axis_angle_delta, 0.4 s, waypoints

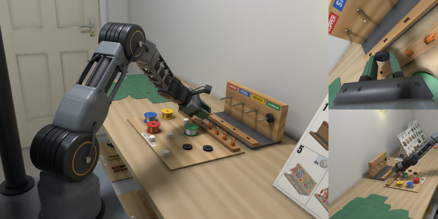R 616 289 872, 80 -5 -60, -37 -83 -43, 32. Base. Camera -4 -639 1314, 40 84 -37, 90 -43 2

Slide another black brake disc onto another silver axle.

position: 7.1 -2.0 1.2; rotation: -0.51 -0.65 0.57 28.2; gripper: 0.0
base: 0.0 0.0 0.0
